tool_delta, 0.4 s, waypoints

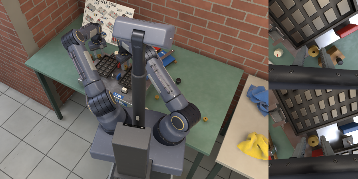R -72 1156 1094, 0 100 1, -70 0 -71, 36. L -255 1155 1201, 0 100 1, -93 0 -38, 36. Base. Camera 2096, -1 79 61, 100 1 0

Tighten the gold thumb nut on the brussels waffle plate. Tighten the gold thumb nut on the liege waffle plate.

R500501499500500414500 L500500500499500414500 B500500500
